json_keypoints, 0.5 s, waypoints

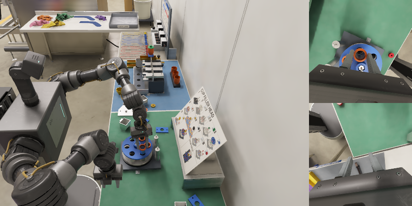R 411 -301 1018, 0 0 -100, 100 -5 0, 48. L 555 -48 955, 5 -25 -97, -98 -20 0, 39. Base. Camera 538 -779 1869, 8 77 -64, 100 -8 3
{"right": {"points": [411.1, -300.1, 1137.5, 376.8, -298.9, 1017.6, 444.9, -302.1, 1017.5]}, "left": {"points": [548.2, -17.6, 1071.1, 526.0, -54.0, 955.1, 583.3, -42.2, 955.2]}, "base": [0.0, 0.0, 0.000]}

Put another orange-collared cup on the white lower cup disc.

{"right": {"points": [411.1, -300.0, 1137.5, 376.9, -298.9, 1017.6, 445.0, -302.1, 1017.4]}, "left": {"points": [549.2, -18.5, 1061.4, 531.8, -53.9, 945.5, 579.5, -44.1, 945.6]}}
